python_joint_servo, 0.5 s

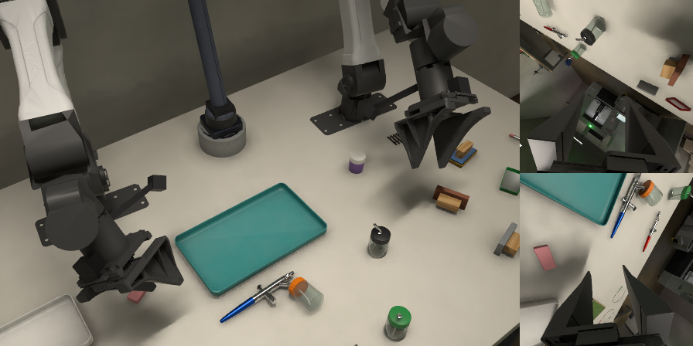R joints -8 -22 137 34 71 43, 326 -254 92, 53 25 -81, 55 62 55, 53. L joints 9 -30 139 16 81 24, 359 208 139, 77 -28 -57, 2 91 -41, 69. Camera 775 -341 739, -62 35 -70, 49 87 -1
right.servo_j([-0.146, -0.381, 2.384, 0.602, 1.236, 0.743])
right.gripper.move(0.053)
left.servo_j([0.157, -0.530, 2.432, 0.284, 1.415, 0.419])
left.gripper.move(0.069)

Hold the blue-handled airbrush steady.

right.servo_j([0.073, -0.185, 2.251, 0.685, 1.366, 1.171])
right.gripper.move(0.045)
left.servo_j([0.288, -0.391, 2.302, 0.337, 1.420, 0.545])
left.gripper.move(0.065)
